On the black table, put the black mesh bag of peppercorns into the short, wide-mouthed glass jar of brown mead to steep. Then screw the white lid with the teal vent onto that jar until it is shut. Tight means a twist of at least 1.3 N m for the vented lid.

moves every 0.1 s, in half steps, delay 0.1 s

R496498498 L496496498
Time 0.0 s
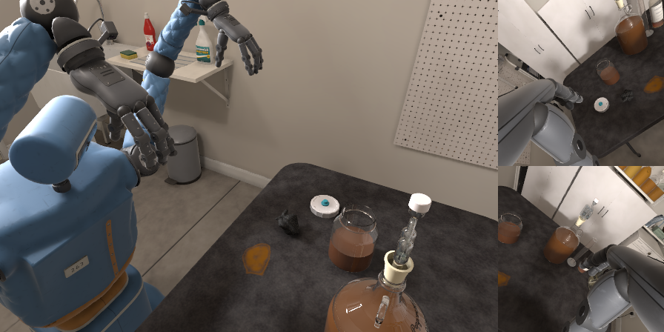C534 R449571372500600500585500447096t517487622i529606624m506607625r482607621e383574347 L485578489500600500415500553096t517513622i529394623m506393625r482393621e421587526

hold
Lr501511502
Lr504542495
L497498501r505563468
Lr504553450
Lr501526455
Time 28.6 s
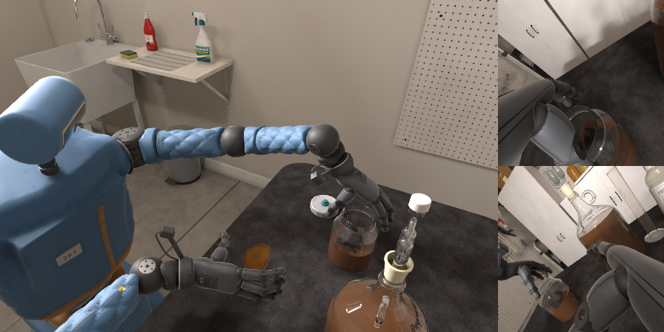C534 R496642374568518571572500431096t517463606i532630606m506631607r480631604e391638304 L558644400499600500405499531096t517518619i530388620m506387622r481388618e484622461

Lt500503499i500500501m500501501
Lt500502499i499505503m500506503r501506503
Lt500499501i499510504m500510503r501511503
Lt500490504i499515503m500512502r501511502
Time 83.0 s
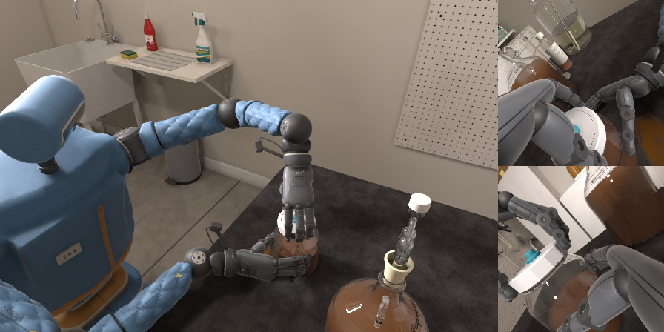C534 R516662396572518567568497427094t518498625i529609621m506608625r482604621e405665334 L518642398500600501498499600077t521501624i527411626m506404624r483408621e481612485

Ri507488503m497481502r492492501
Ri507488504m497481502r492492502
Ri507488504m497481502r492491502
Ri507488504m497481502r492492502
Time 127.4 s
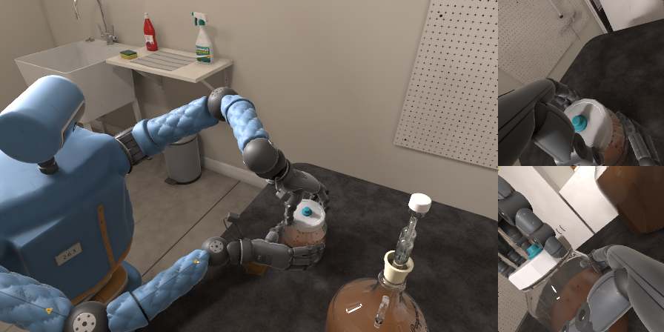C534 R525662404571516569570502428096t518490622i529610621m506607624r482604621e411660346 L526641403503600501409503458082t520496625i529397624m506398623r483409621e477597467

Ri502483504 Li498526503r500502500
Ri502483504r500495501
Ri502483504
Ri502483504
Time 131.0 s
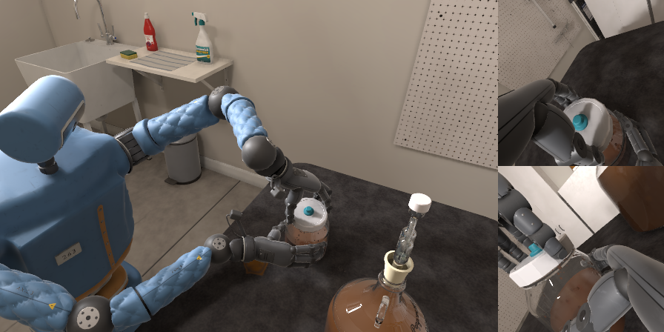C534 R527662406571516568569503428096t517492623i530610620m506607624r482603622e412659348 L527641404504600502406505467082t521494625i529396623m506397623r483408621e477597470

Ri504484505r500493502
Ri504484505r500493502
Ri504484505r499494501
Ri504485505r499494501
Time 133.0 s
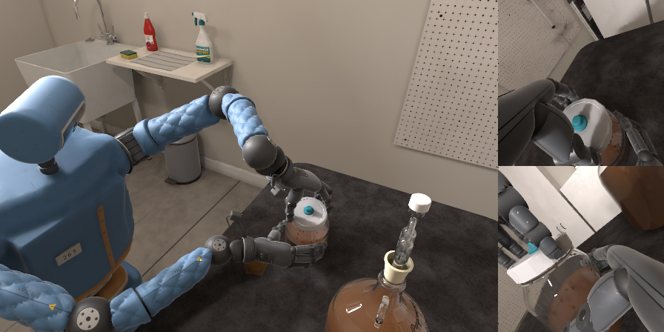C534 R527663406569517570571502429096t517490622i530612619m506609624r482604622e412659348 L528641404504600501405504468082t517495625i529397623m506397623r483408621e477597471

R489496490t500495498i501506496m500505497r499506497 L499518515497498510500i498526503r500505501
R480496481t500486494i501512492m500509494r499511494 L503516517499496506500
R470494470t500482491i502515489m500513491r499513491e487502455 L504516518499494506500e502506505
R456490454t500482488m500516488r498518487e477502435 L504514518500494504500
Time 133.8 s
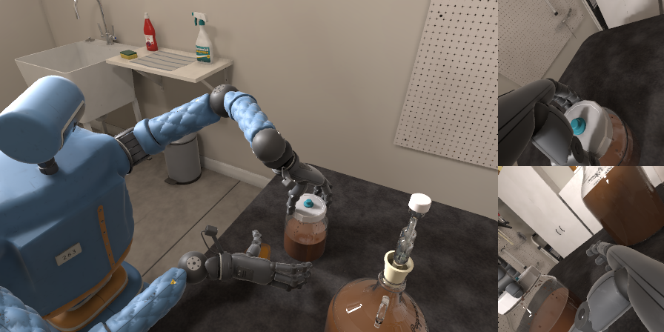C534 R512660391569517570571501430096t516464607i532629607m506630609r480628606e403663329 L530642411499600499408499462082t513499624i528401624m506400624r484410622e477598476

R438478440r500502498e452494429 L502504501503498499500t499499500i500499500m500499500r500499500
R444472450495496502500r500501499 Lt499500500i500498500m500497500r500497500
R453468461487492503500 L499502502t500500501i500497500m500497500r500496500
R462468472479488505500 Lt500500501m500497500r500496500
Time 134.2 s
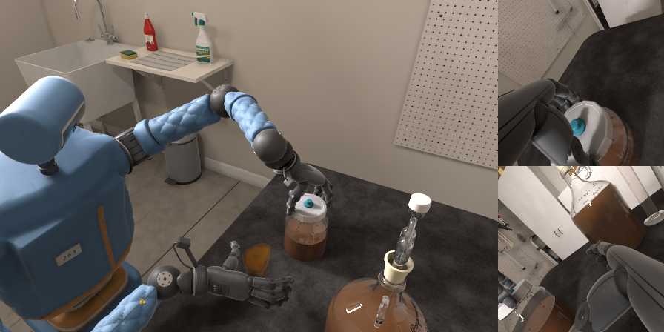C534 R499655379567520571573500431096t516463607i532630606m506631607r480630604e393662314 L530642411499600499408499461087t513502623i529399624m506398624r483408622e477598476

R470470479471484508500 L499496502t500498501r500498500
R477470484470482507500e488404461 L496490503494498495500t502506499i501495499m500494500r499490500
R478468487469480509500e488400470 L496484504485496490500t503515495i501490495m500489496r498483497
R477466488469482509500e488402479 L494476508478496487500t504522491i502486492m500486493r498484496
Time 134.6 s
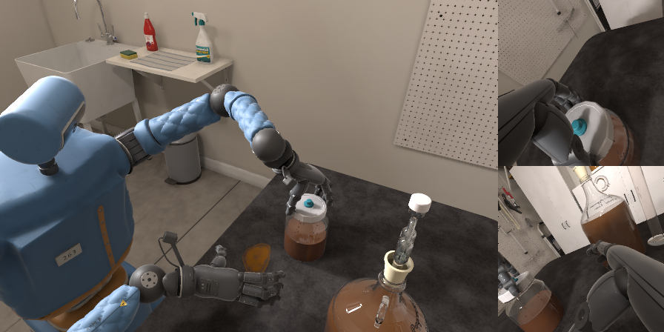C534 R493650375557538573580491441096t516463607i532630606m506631607r480630604e389646303 L530642412502600496408500460095t514506623i529395624m506393624r483401622e477598477

R479466489469482509500 L491472509472496484500t502522491i502482489m500483489r498481490
R479466492469482509500 L489472508469494482500t501517489i502486490m500485489r498484490
R481464493469482509500 L490472511470494480500t500513490i502487489m500489491r498484488
R482464496469482509500 L489474513470494480500m500493494
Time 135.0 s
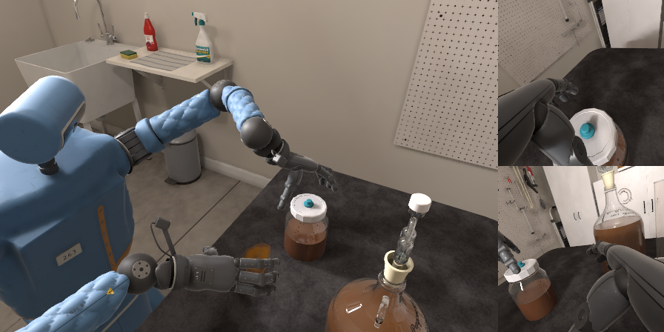C534 R488644373544558568588484456096t516463607i532630606m506631607r480630604e386624300 L529636413515596475410502456096t517530613i531377612m506374612r480378612e476599488

R484462496470482510500 L487480512469494482500t500504495r499493494
R488462501470482510500 L487484512469494482500
R492460503469482509500 L487486512470494483500m500499499
R497466505469482509500e510450534 L485490513470494483500e491522540
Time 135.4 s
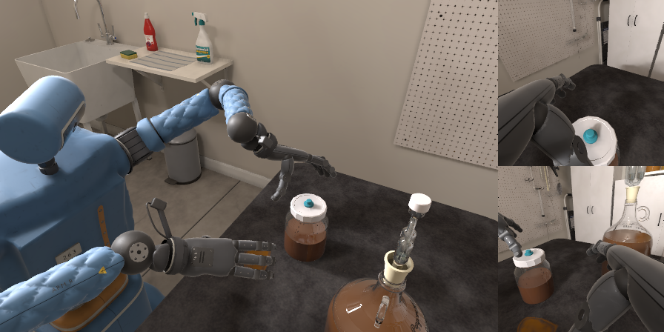C534 R485636372531576558594482472096t516463607i532630606m506631607r480630604e384604303 L528631415529584455413504451096t516536607i532370606m506370608r480370604e474603499

R501472507469482509500 L483494516469494482500e488522543
R502478510469482509500 L483498516470494480500
R504480511469480509500 L483500516470494480500
R506482510469480509500 L484504514470496483500
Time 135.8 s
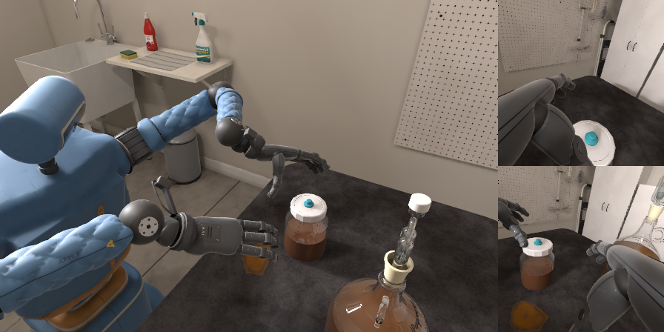C534 R486631373518589541598485490096t516463607i532630606m506631607r480630604e386596311 L525630418543567439416504446096t517536607i532370606m506369607r479369604e471608509

R508482511470482507500 L485508513470496483500
R510484512470482507500 L485514513469494482500
R512486513469482509500 L486518511469494482500
R512488513470482507500 L490522506470494480500
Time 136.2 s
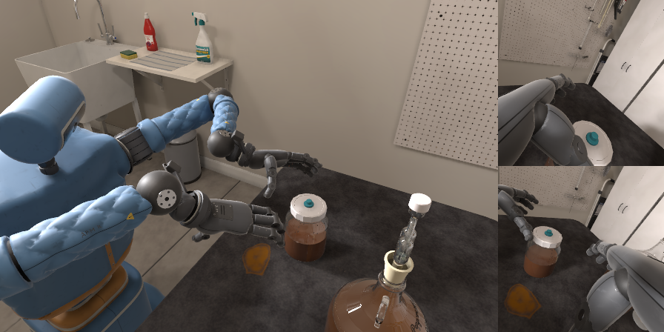C534 R488628374507597521599491507096t516463607i532630606m506631607r480630604e393593319 L523632420553544428419502442096t517536607i532370606m506369607r479369604e469616516

R513488511470484505500 L492524503471494481500
R508492506477488506500 L494520499478496487500e508544497
R504492506485492504500 L496512498484498492500e508558497
R502494505488494501500 L496508500487498494500e505552498
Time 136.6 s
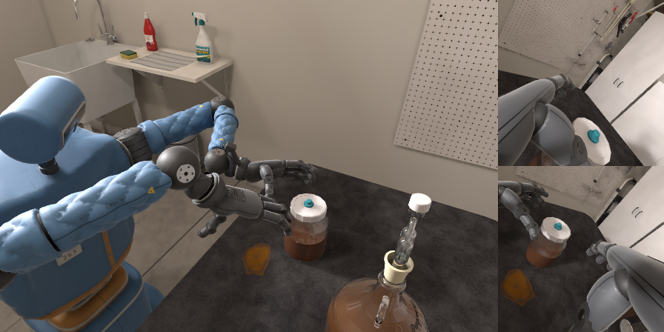C534 R491627376500600502598499519096t516463607i532630606m506631607r480630604e399592330 L522637421560523423421500439096t517536607i532370606m506369607r479369604e469624518

Le503528499
L497498501
R496498498500500500500
R496498498
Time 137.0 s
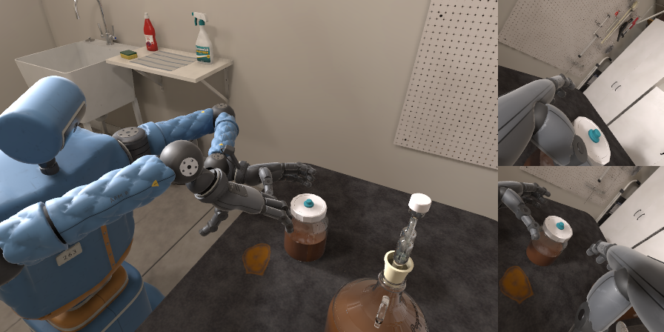C534 R491626377500600498598500521096t516463607i532630606m506631607r480630604e400591333 L522637421561519423421499438096t517536607i532370606m506369607r479369604e469631518

hold
L498502499
L502518496e504520491
L504538491e507538486
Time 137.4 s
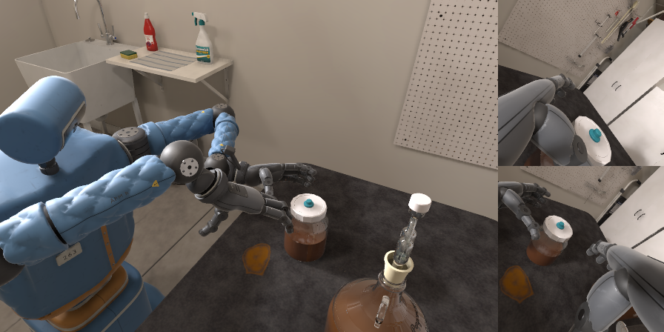C534 R491626376500600498598500521096t516463607i532630606m506631607r480630604e401591333 L522638421561519423421499438096t517536607i532370606m506369607r479369604e469631518

L506554487501500498500e508550484
L508560484e507556481
L512560481e506556479
L515554479e506552474
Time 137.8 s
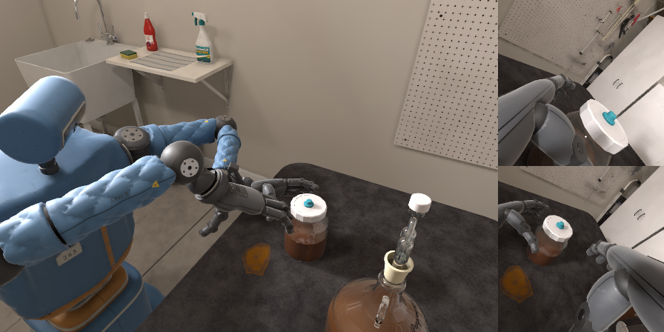C534 R491626376500600498598500521096t516463607i532630606m506631607r480630604e400591333 L524651418561519423421500438096t517536607i532370606m506369607r479369604e471641515

L517544475e507544472
L516534477e509534473
L512522481e507524477
L507512486
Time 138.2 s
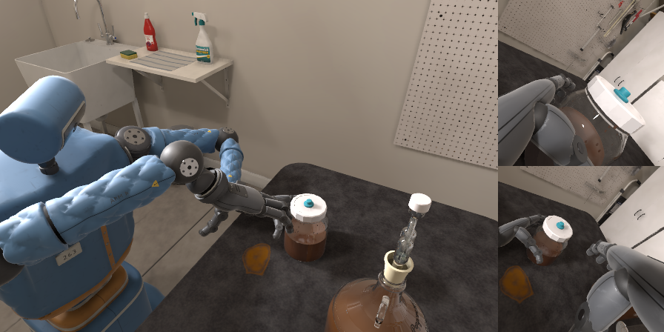C534 R491626376500600498598500521096t516463607i532630606m506631607r480630604e400591333 L528661413561519423421500438096t517536607i532370606m506369607r479369604e472650510

L502502492
hold
hold
L497496501t500495503i499504504m500504504r501505504
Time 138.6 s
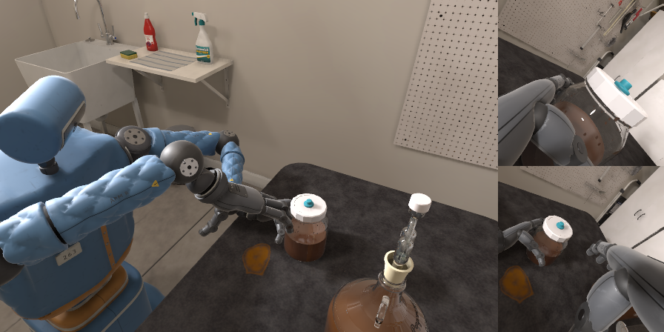C534 R491626376500600498598500521096t516463607i532630606m506631607r480630604e400591333 L529662412561519423421500438096t517536607i532370606m506369607r479369604e472652508

Lt500495504i499505505m500505505r501506505
Lt500496505
Lt500496505i499505504m500505504r501505504
Lt500495505i499505504m500506504r501505504
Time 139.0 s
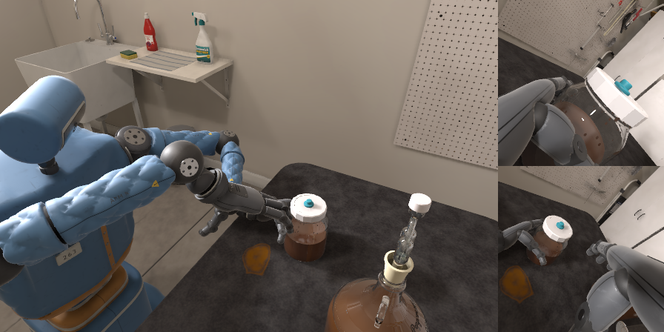C534 R491626376500600498598500521096t516463607i532630606m506631607r480630604e400591333 L529662412561519423421500438096t517531611i531375610m506373612r480375609e472652508

Lt500495503i499505504m500505504r501505504
Li499505504m500505504r501505504
Lt500498501i499505504m500505504r501505504
Li499505504m500505504r501505503
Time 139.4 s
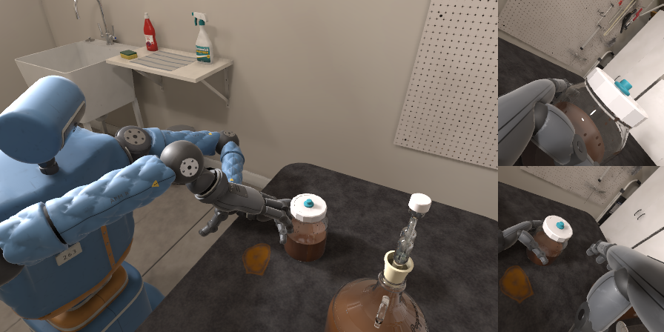C534 R491626376500600498598500521096t516463607i532630606m506631607r480630604e400591333 L529662412561519423421500438096t517526615i531380615m506379616r481380613e472652508

Li500501500m500506503r501506503
Lt500499500m500506503r501505503
Lt500505497m500506503r500504503
Lt500505497r500504503
